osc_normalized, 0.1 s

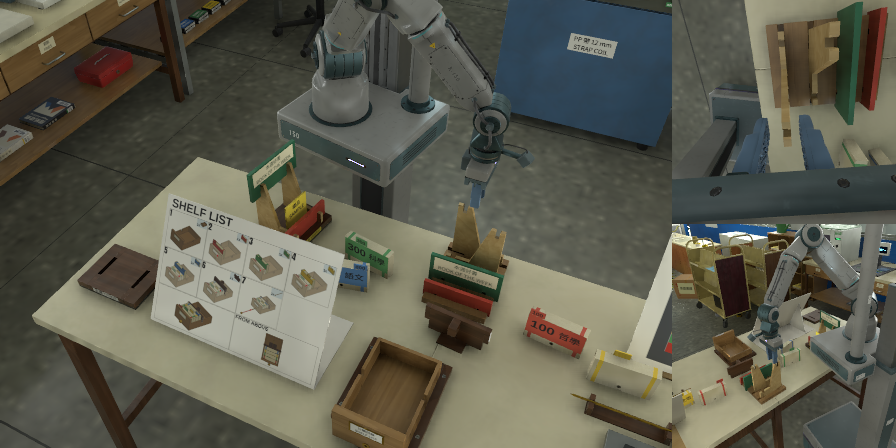R 131 443 964, -1 0 -100, 98 19 -1, 28. Base. Camera 1182 871 1930, -57 -45 -69, -61 79 -2

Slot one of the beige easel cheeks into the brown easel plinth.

[0.002, -0.003, -0.115, 0.000, 0.000, 0.000, 0.50, 0.000, 0.000, 0.000]
